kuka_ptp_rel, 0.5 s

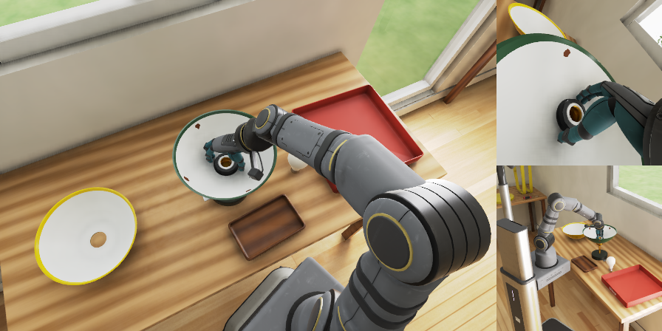R joints 70 15 45 118 34 32 -77, 456 -112 149, -1 0 -100, 92 39 -1, 66, tips 13 0 105, 20 78 106, 6 79 106. Torso joints 534. Base. Camera 180 107 797, 32 -34 -88, -71 -70 1

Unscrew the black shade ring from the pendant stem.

PTP_REL {A1 -27.42, A2 -7.08, A3 -20.22, A4 5.66, A5 -46.63, A6 -12.31, A7 78.90}
GRIP(66.2)
